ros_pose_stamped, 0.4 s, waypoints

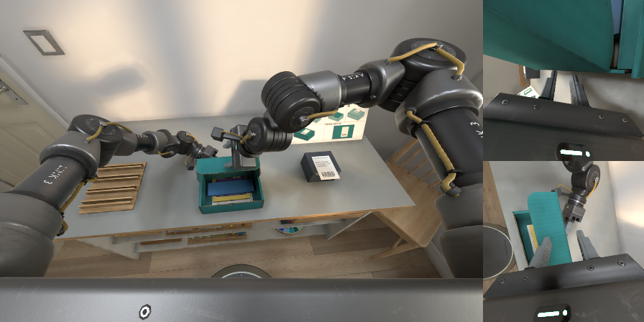R 468 42 241, 38 47 -80, 88 8 47, 49. L 549 63 47, -31 -83 -46, 16 44 -89, 26. Base. Head 0 53. Camera 124 0 664, 61 0 -80, 0 -100 0
right_pose: {position: {x: 0.4679, y: 0.0423, z: 0.2409}, orientation: {x: -0.598, y: -0.735, z: -0.320, w: 0.001}}
right_gripper: {position: 0.0495}
left_pose: {position: {x: 0.5490, y: 0.0631, z: 0.0468}, orientation: {x: -0.150, y: -0.842, z: 0.510, w: 0.091}}
left_gripper: {position: 0.0257}
base: {forward: 0.0000, left: 0.0000, turn_left: 0.000}
head: {pan: 0.002, tilt: 0.919}

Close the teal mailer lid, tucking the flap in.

right_pose: {position: {x: 0.4179, y: 0.0422, z: 0.1909}, orientation: {x: -0.593, y: -0.741, z: -0.314, w: 0.004}}
right_gripper: {position: 0.0503}
left_pose: {position: {x: 0.5488, y: 0.0624, z: 0.0469}, orientation: {x: -0.143, y: -0.844, z: 0.510, w: 0.087}}
base: {forward: -0.0002, left: 0.0000, turn_left: 0.000}
